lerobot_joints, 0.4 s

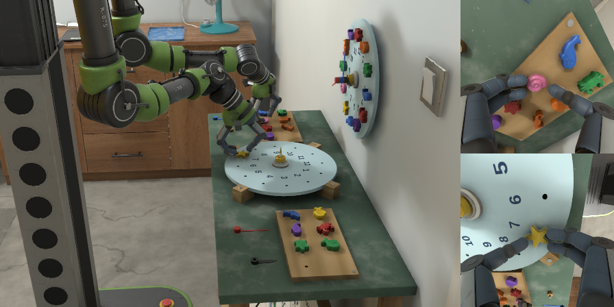R joints -51 -3 92 -38 -63 -119, 397 57 49, 7 0 -100, -100 2 -7, 26, tips 0 -21 129, 12 21 130, -12 21 130. L joints 11 -3 87 -27 -47 -140, 497 345 22, 5 4 -100, 77 63 7, 30, tips 0 24 129, 12 -22 130, -12 -23 130. Torso joints 746. Base. Camera 277 -1315 728, 6 89 -44, 100 -7 -1
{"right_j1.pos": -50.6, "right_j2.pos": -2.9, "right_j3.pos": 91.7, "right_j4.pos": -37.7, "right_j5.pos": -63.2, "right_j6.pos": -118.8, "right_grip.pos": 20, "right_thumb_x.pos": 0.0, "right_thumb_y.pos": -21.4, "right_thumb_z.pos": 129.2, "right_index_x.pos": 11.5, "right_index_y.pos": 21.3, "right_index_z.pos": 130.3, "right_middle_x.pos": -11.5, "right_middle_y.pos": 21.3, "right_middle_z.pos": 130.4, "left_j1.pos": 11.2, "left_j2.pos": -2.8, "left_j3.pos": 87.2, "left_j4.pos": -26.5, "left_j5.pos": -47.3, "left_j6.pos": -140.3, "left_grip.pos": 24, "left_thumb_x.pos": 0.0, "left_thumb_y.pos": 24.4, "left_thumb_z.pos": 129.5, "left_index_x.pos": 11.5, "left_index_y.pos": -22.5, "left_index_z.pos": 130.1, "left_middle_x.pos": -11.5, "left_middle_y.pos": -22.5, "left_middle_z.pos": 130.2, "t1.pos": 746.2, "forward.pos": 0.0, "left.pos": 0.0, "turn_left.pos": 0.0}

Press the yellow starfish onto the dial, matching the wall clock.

{"right_j1.pos": -50.4, "right_j2.pos": -2.3, "right_j3.pos": 87.8, "right_j4.pos": -38.6, "right_j5.pos": -60.7, "right_j6.pos": -116.7, "right_grip.pos": 8, "right_thumb_x.pos": 0.0, "right_thumb_y.pos": -12.6, "right_thumb_z.pos": 124.5, "right_index_x.pos": 11.5, "right_index_y.pos": 15.0, "right_index_z.pos": 127.6, "right_middle_x.pos": -11.5, "right_middle_y.pos": 14.9, "right_middle_z.pos": 127.7, "left_j1.pos": 11.1, "left_j2.pos": -2.5, "left_j3.pos": 86.9, "left_j4.pos": -26.5, "left_j5.pos": -47.4, "left_j6.pos": -140.2, "left_grip.pos": 24, "left_thumb_x.pos": 0.0, "left_thumb_y.pos": 24.5, "left_thumb_z.pos": 129.2, "left_index_x.pos": 11.5, "left_index_y.pos": -22.4, "left_index_z.pos": 130.1, "left_middle_x.pos": -11.5, "left_middle_y.pos": -22.4, "left_middle_z.pos": 130.1, "t1.pos": 745.9, "forward.pos": -0.1, "left.pos": 0.0, "turn_left.pos": 0.0}
